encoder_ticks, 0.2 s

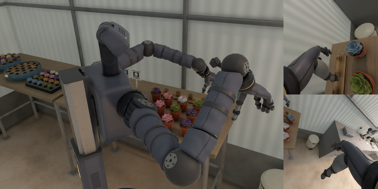R joints 62 100 -19 113 101 -93 20, 364 -450 389, 0 0 -100, 100 0 0, 96, tips 15 -12 123, 21 106 124, 4 106 125, -13 107 122, -28 104 102. L joints 98 20 -104 81 60 -64 48, 669 69 142, 9 26 -96, -95 32 0, 83, tips 15 2 124, 24 -96 125, 6 -96 125, -10 -40 66, -22 -39 59. Torso joints 649. Base. Camera -246 -939 875, 36 79 -49, 89 -44 -6
2756,3190,1835,3337,3201,995,2271,96,15,-12,123,21,106,124,4,106,125,-13,107,122,-28,104,102,3158,2272,861,2968,2731,1323,2599,83,15,2,124,24,-96,125,6,-96,125,-10,-40,66,-22,-39,59,649,0,0,2048

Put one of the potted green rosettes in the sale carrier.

2757,3192,1835,3338,3202,996,2271,96,15,-12,123,21,106,124,4,106,125,-13,107,122,-28,104,102,3159,2273,861,2971,2730,1322,2601,83,15,2,124,24,-96,125,6,-96,125,-10,-40,66,-21,-39,60,649,-1,0,2049
